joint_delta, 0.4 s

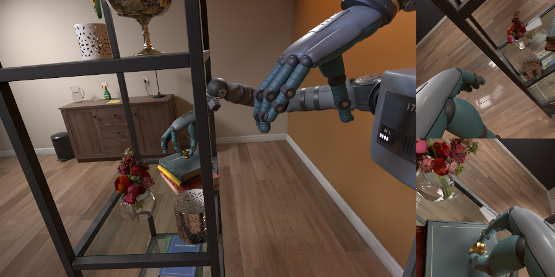R joints 75 39 -57 80 -126 72 -152, 610 -199 113, 9 1 -100, 99 9 9, 41, tips 21 26 125, 21 56 125, 4 106 125, -13 107 122, -28 104 102. L joints 131 50 -80 115 -82 101 -114, 372 144 309, 0 0 -100, -100 0 0, 96, tips 15 12 123, 21 -106 124, 4 -106 125, -13 -107 122, -28 -104 102. Torso joints 763. Camera 492 463 410, 5 -93 -36, -100 -3 -8

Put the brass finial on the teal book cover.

R491503498499497489501486t500507499i500494498
